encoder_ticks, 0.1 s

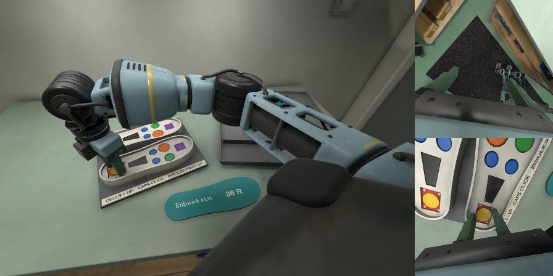R joints 114 17 -81 81 -96 97 138, 559 -61 48, -1 0 -100, -96 -26 1, 37. L joints 38 121 14 99 125 -106 15, 359 480 320, 0 0 -100, 0 -100 0, 110. Torso joints 376. Base. Head -41 44. Camera 187 -55 422, 54 -48 -69, -66 -75 0
3348,2239,1129,2966,960,3155,3617,37,2480,3424,2212,3170,3474,842,2224,110,376,0,0,2048,1576,2545

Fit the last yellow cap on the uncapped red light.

3353,2238,1132,2965,963,3160,3617,46,2480,3424,2212,3170,3474,842,2224,110,376,0,0,2048,1577,2545
